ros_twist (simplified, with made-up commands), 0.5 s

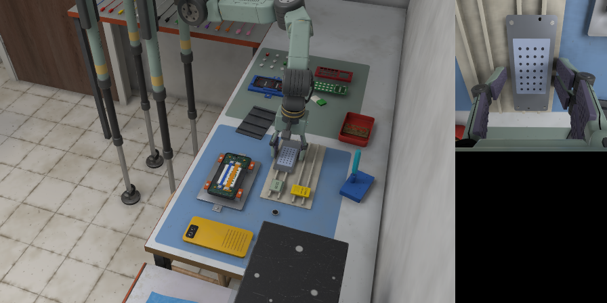R 669 -426 26, 0 0 -100, -100 0 0, 67. Base. Camera 812 -1381 926, -24 69 -69, 95 32 -1

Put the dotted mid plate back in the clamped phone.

twist: {linear: {x: 0.000, y: 0.000, z: 0.000}, angular: {x: 0.00, y: 0.00, z: 0.00}}
gripper: {position: 0.047}
cmd_vel: {linear: {x: 0.000, y: 0.000}, angular: {z: 0.000}}
